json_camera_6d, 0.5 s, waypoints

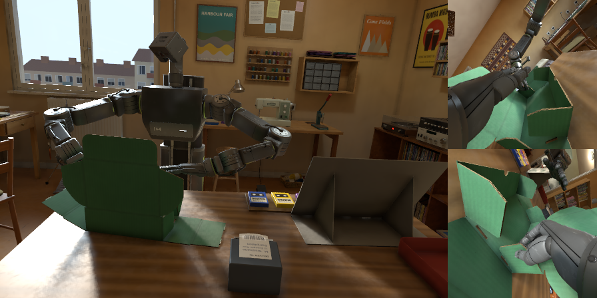R -396 183 962, 0 99 -11, 100 -1 -9, 0, tips 12 33 104, 17 44 105, 2 42 105, -10 42 101, -24 41 91. L -158 126 1010, -56 82 11, 82 55 14, 39, tips 58 -74 73, 29 -121 81, 5 -130 84, -20 -124 78, -41 -103 70. Base. Camera 494, 6 -97 -25
{"right": {"position": [-0.396, 0.183, 0.962], "rotation": [0.089, 0.106, 0.990, 0.996, -0.008, -0.089], "gripper": 0.000, "thumb": [0.012, 0.033, 0.104], "index": [0.017, 0.044, 0.105], "middle": [0.002, 0.042, 0.105], "ring": [-0.010, 0.042, 0.101], "little": [-0.024, 0.041, 0.091]}, "left": {"position": [-0.158, 0.126, 1.010], "rotation": [-0.054, -0.167, 0.985, 0.824, 0.550, 0.138], "gripper": 0.039, "thumb": [0.058, -0.074, 0.073], "index": [0.029, -0.121, 0.081], "middle": [0.005, -0.130, 0.084], "ring": [-0.020, -0.124, 0.078], "little": [-0.041, -0.103, 0.070]}, "base": [0.000, 0.000, 0.000]}

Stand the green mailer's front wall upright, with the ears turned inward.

{"right": {"position": [-0.398, 0.187, 0.963], "rotation": [0.098, 0.082, 0.992, 0.995, -0.009, -0.098], "gripper": 0.000, "thumb": [0.017, 0.060, 0.091], "index": [0.016, 0.027, 0.095], "middle": [0.004, 0.033, 0.100], "ring": [-0.010, 0.041, 0.101], "little": [-0.025, 0.039, 0.091]}, "left": {"position": [-0.140, 0.157, 1.024], "rotation": [-0.097, -0.120, 0.988, 0.760, 0.632, 0.152], "gripper": 0.039, "thumb": [0.058, -0.073, 0.073], "index": [0.028, -0.122, 0.078], "middle": [0.005, -0.132, 0.081], "ring": [-0.020, -0.124, 0.078], "little": [-0.042, -0.104, 0.069]}, "base": [0.000, 0.000, 0.001]}
